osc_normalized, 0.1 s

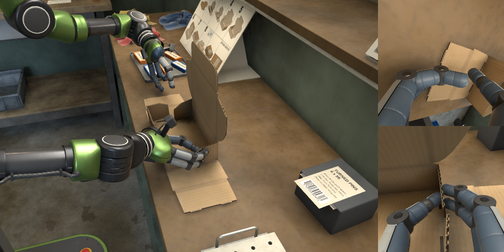R 533 -108 40, 90 -1 -44, 0 -100 1, 0, tips 0 -5 144, 12 8 146, -12 9 146. L 533 255 33, 17 -49 -85, 28 -81 52, 25, tips 0 48 145, 12 20 112, -12 -8 147. Base. Camera 343 -656 554, 23 77 -60, 96 -29 0

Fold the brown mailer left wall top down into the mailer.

[0.000, 0.000, 0.000, 0.000, 0.000, 0.000, 1.00, 0.000, 0.000, 0.000, 0.000, 0.000, 0.000, 0.000, 0.000, 0.000, 0.003, -0.015, -0.017, 0.000, 0.000, 0.000, 0.59, 0.000, 0.000, 0.000, 0.000, 0.000, 0.000, 0.000, 0.000, 0.000, 0.000, 0.000, 0.000]
